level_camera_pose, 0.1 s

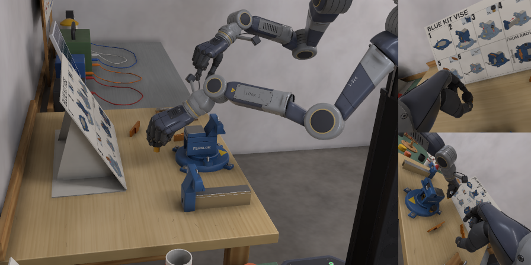R 35 501 1513, -31 94 -15, -57 -30 -77, 26, tips 15 18 124, 15 75 126, 6 44 74, -10 40 66, -22 39 60. L -97 615 1254, -30 93 20, 87 18 46, 14, tips 15 -24 124, 16 -62 125, 6 -44 63, -10 -42 57, -21 -41 52. Base. Camera 692, 2 42 91, 100 -4 0
R509625628469594485443470423026t500500500i500500500m500500500r500500500l500500500 L476654563470593520587518546014t500500500i500500500m500500500r500500500l500500500 B500500500

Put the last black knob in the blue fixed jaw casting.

R509625628469594486443470423026t499500500 L480644563470593521589519542000t501484496i502514495m500499500r499499500
